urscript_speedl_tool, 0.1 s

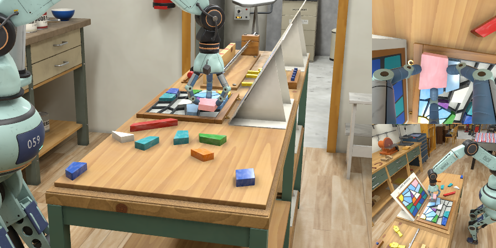R 68 454 1678, -1 100 -1, -81 0 59, 55, tips 0 -36 141, 31 18 139, -30 17 139. Base. Camera 519, 0 30 95, 100 0 0

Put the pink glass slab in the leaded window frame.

speedl(in_tool([-0.033, 0.015, 0.029, -0.01, 0.02, -0.06]), a=5)
rq_move(183)
set_thumb([0.000, 0.000, 0.000])
set_index([0.000, 0.000, 0.000])
set_middle([0.000, 0.000, 0.000])
set_base([0.000, 0.000, 0.00])
